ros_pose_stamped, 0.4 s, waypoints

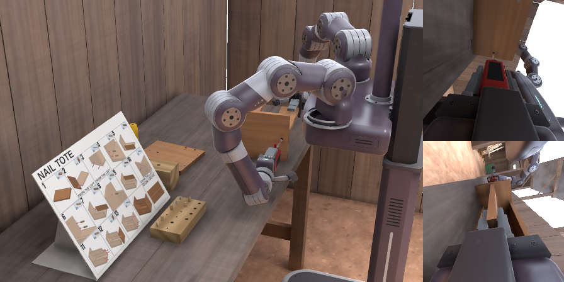R 272 -301 845, -6 100 -1, 0 1 100, 20. L 236 100 847, 7 -100 -1, -1 -1 100, 46. Base. Camera -168 1684 1663, 32 -85 -42, -93 -36 0
right_pose: {position: {x: 0.2722, y: -0.3007, z: 0.8453}, orientation: {x: 0.023, y: -0.709, z: -0.705, w: 0.020}}
right_gripper: {position: 0.0200}
left_pose: {position: {x: 0.2358, y: 0.0998, z: 0.8470}, orientation: {x: 0.712, y: 0.021, z: 0.028, w: 0.702}}
left_gripper: {position: 0.0461}
base: {forward: 0.0000, left: 0.0000, turn_left: 0.000}

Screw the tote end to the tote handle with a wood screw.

right_pose: {position: {x: 0.2710, y: -0.2952, z: 0.8449}, orientation: {x: 0.022, y: -0.708, z: -0.705, w: 0.022}}
right_gripper: {position: 0.0005}
left_pose: {position: {x: 0.2363, y: 0.0912, z: 0.8482}, orientation: {x: 0.708, y: 0.026, z: 0.034, w: 0.705}}
left_gripper: {position: 0.0361}
base: {forward: 0.0001, left: 0.0000, turn_left: 0.000}
